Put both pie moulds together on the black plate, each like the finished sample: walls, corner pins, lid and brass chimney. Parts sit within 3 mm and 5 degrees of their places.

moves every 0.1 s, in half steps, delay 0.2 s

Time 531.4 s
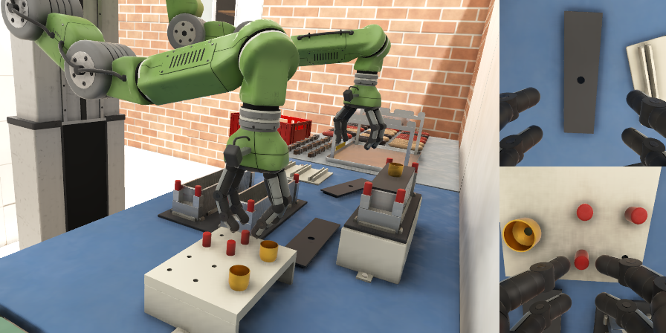C516 R502563386500600500408500540020t518483646i518519646m482518647r482482646e433511420 L574548501500600500431500572071t519544646i518456647m482457647r482544646e498489514

R496498500t500503500i500497500m500497500r500503500
Rt500506497i500490496m500493497r500507497
Rt500511494i500482491m500485492r500515492
R497500499t500511495i500483492
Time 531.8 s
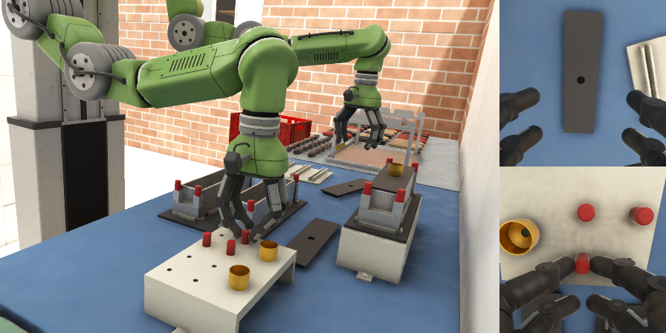C516 R503565386500600500408500540010t518487646i518513646m482510645r482490645e433512420 L574548501500600500431500572071t519544646i518456647m482457647r482544646e498489514

Rt500512496i500483493m500489495r500511496
hold
R498494501
R498472501t500511495
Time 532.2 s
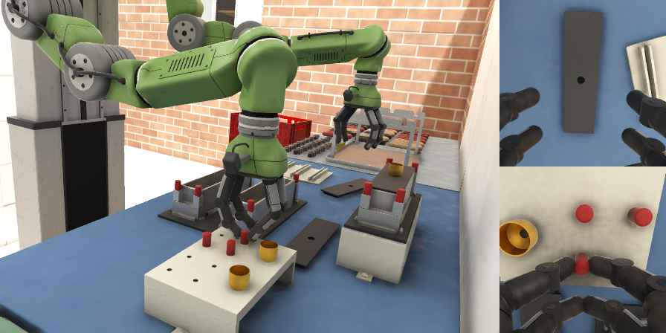C516 R502565386500600500408500540008t518488645i518511645m482506643r482494643e433512420 L574548501500600500431500572071t519544646i518456647m482457647r482544646e498489514

R498448501
R498428504e511482496
R500420512502502499500e514478497
R508432542500504500500
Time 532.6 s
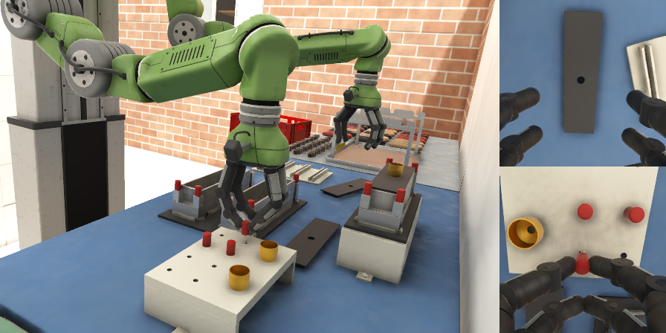C516 R503559386501600499408501540008t518488646i518512645m482506643r482495643e433510420 L574548501500600500431500572071t519544646i518456647m482457647r482544646e498489514

R516454576501504502500
R519474602501506502500
R522484616501506502500
R524490622503506501500
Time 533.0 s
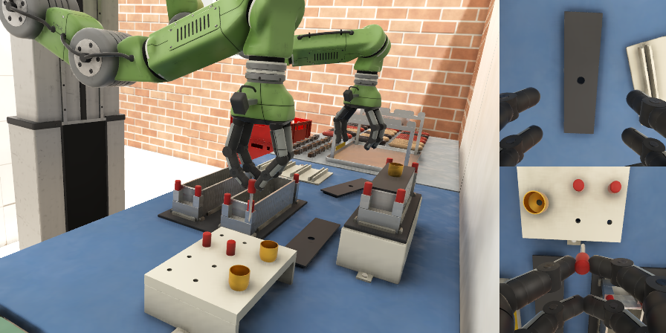C516 R504545395501600499409501542008t518488646i518512645m482506643r482495643e435505423 L574548501500600500431500572071t519544646i518456647m482457647r482544646e498489514

R523492621503508501500
R524494620502508499500
R524494620502506499500
R523492621502506499500
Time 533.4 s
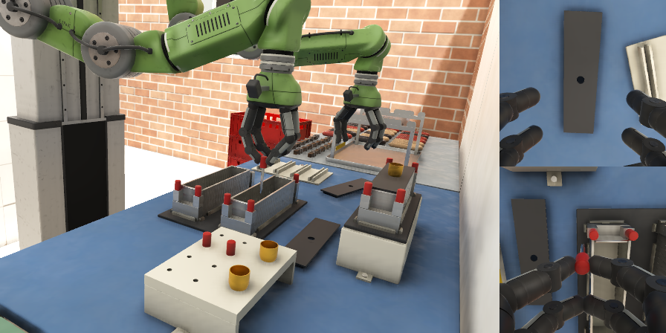C516 R509543418500600499411501546008t518488646i518512645m482506643r482495643e436502432 L574548502500600500431500572071t519544646i518456647m482457647r482544646e498489514

R523494621502508499500
R523496618502508499500
R523500618503506501500
R520508608502506499500
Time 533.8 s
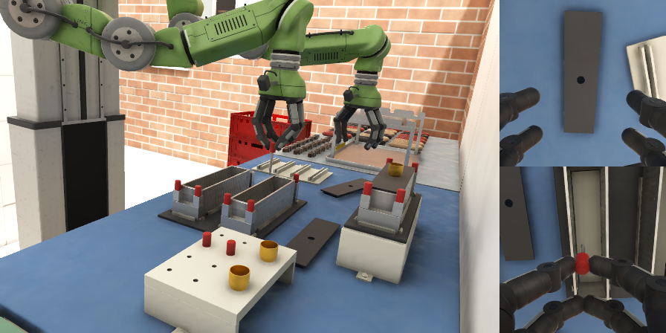C516 R516542447500600499414501552008t518488646i518512645m482506643r482495643e441499441 L574548501500600500431500572071t519544646i518456647m482457647r482544646e498489514

R516520590502506499500
R509534552
R501540518
R497526502
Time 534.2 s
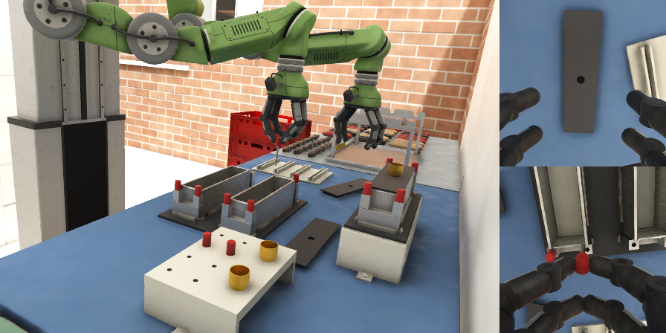C516 R520543469500600499417500555008t518488646i518512645m482506643r482495643e448495451 L574548502500600500431500572071t519544646i518456647m482457647r482544646e497489514

R496508498
hold
hold
R499502498
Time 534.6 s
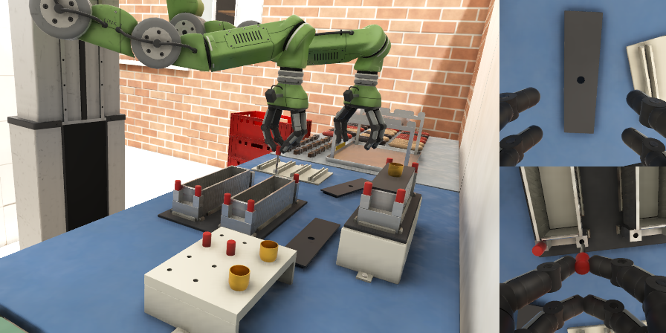C516 R521550474500600500417500556008t518488646i518512645m482506643r482495643e448497452 L574548501500600500431500572071t519544646i518456647m482457647r482544646e497489514

R499506498501500497500
R499512498
R497516499
R497522499
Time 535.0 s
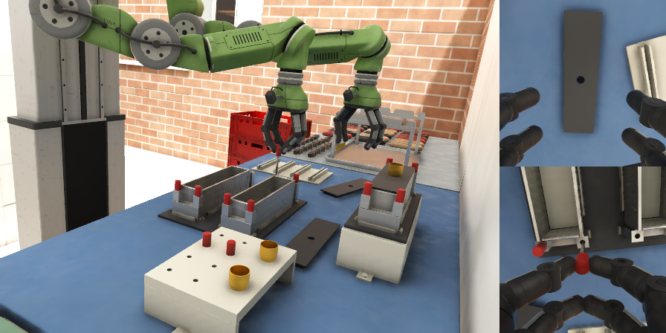C516 R522551474501600500417500556008t518488646i518512645m482506643r482495643e447498452 L574548502500600500431500572071t519544646i518456647m482457647r482544646e498489514

R497532499
R497536499
R497536499
R496530498
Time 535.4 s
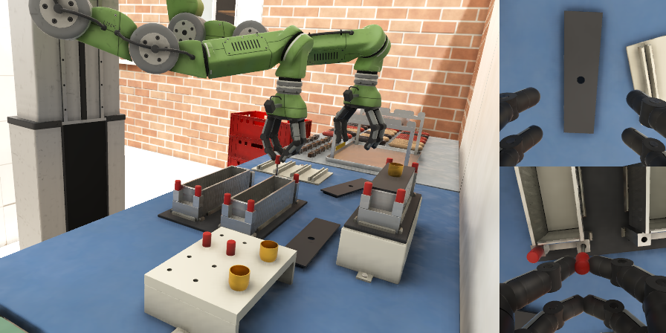C516 R522555473501600500417500556008t518488646i518512645m482506643r482495643e447500452 L574548501500600500431500572071t519544646i518456647m482457647r482544646e497489514

R496522498
R497514499
R497510499
hold
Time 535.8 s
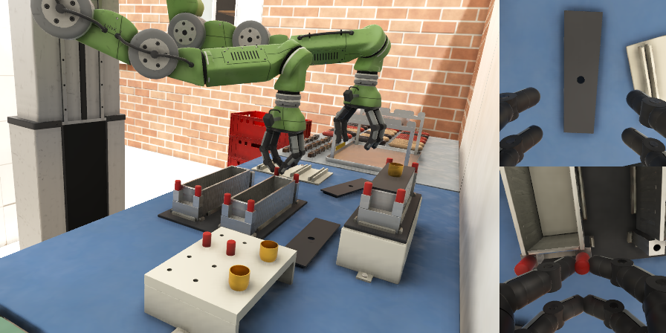C516 R522563473501600500417500556008t518488646i518512645m482506643r482495643e447503451 L574548502500600500431500572071t519544646i518456647m482457647r482544646e498489514

hold
Rt500508496i500487494m500491496r500508496
R497500499t500503499i500495499m500497499r500503499
Rt500499500i500501500m500501500r500499500
Rt500499500i500501500m500501500r500499500
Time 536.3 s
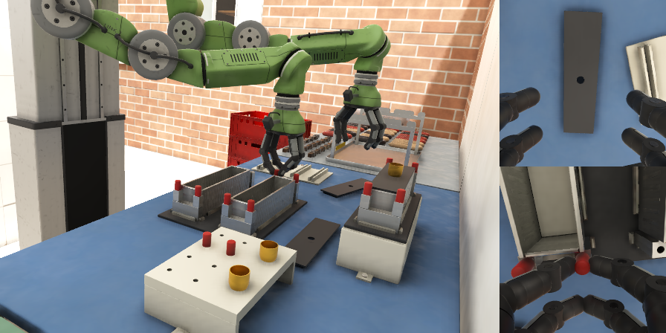C516 R522564473501600500417501556008t518489646i518512645m482506643r482495643e447503451 L574548502500600500431500572071t519544646i518456647m482457647r482544646e498489514

Rt500498500i500502500m500502500r500498500
R497496499t500498500i500502500m500502500r500498500
R497474499t500494500i500506500m500507501r500492501
R495454496t500493501i500508501m500511502r500488502
R488448475500502500500i500506501m500511502r500489502
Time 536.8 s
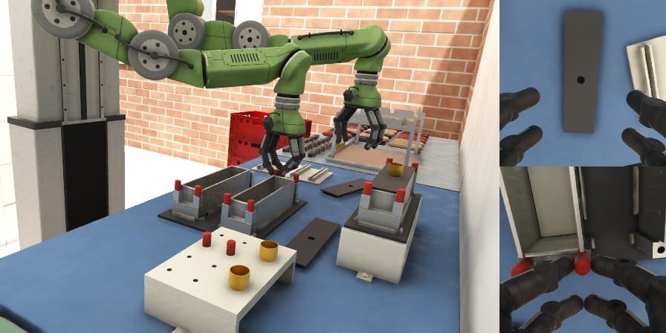C516 R522564473501600500417501556013t518486646i518515646m482509644r482492644e447503451 L574548502500600500431500572071t519544646i518456647m482457647r482544646e498489514

R479454447498504501500t500497500r500492501
R469466417499508503500t500498500m500505501r500495501
R461480395501512502500i500501500
R460490385500514500500
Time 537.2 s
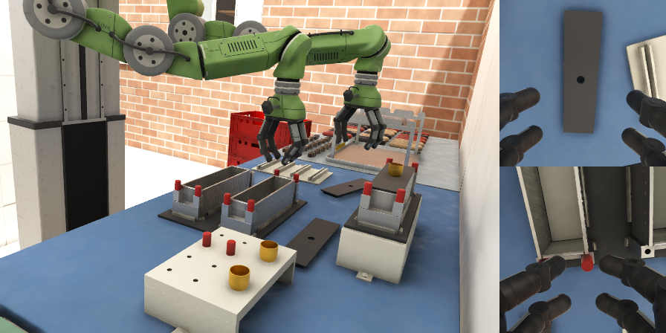C516 R521556470501600500418501557026t518479647i518521647m482519646r482482646e444501449 L574548502500600500431500572071t519544646i518456647m482457647r482544646e498489514

R458494381498512501500
R459496383499512503500
R459496383499512503500
R459496383498512501500
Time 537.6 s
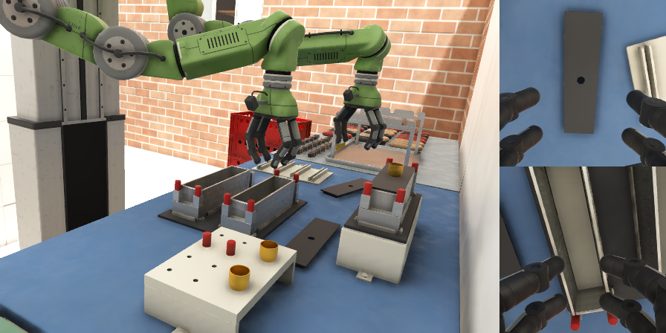C516 R513552447502600500423501564029t518478647i518522647m482522646r482478646e435504439 L574548501500600500431500572071t519544646i518456647m482457647r482544646e498489514

R459498383498514501500
R459498383498514501500
R459496383498512501500e488506467
R457498384498512501500e493506467
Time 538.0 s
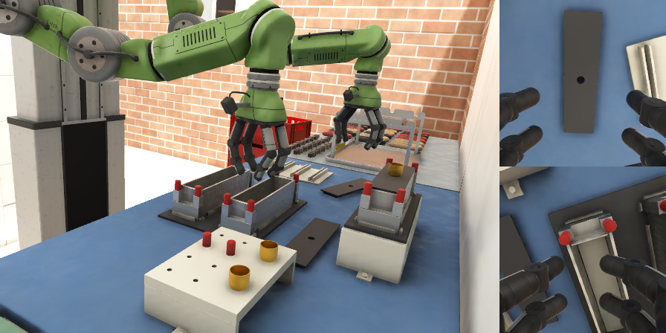C516 R503551419501600501430500571029t518478647i518522647m482522646r482478646e428505432 L574548502500600500431500572071t519544646i518456647m482457647r482544646e498489514

R458502386498512501500
R462510393498512501500
R466522409498510501500
R479534443498506501500
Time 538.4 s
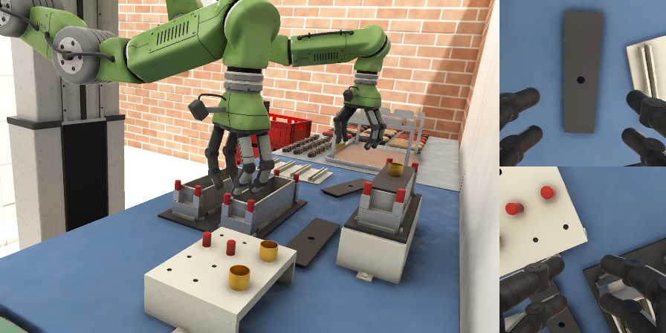C516 R495551394501600501437500578029t518478647i518522647m482522646r482478646e426506425 L574548501500600500431500572071t519544646i518456647m482457647r482544646e498489514

R491538475
R494526494
hold
hold
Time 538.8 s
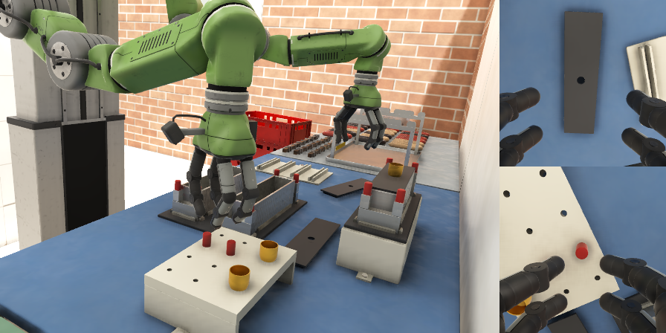C516 R490558380500600501441499581029t518478647i518522647m482522646r482478646e426509420 L574548501500600500431500572071t519544646i518456647m482457647r482544646e498489514

hold
R500514500499502498500t500503500i500497500m500498500r500502500
R501528502t500508500i500491500m500492500r500508500
R499528503t500504500i500497500m500497500r500503500
